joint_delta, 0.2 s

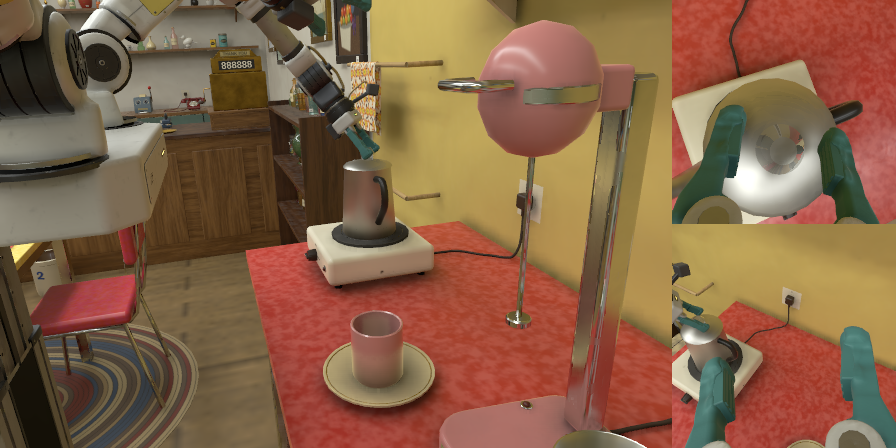R joints 91 61 118 146 62 -32 57, 431 -69 1384, 83 44 -35, 54 -79 29, 72. L joints 25 43 9 99 -120 -26 -104, 572 245 1134, 51 -33 -79, -54 -84 0, 50. Torso joints 889. Camera 240 -761 1326, 23 92 -32, 97 -26 -5

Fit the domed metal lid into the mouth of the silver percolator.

L498491496503497495506500
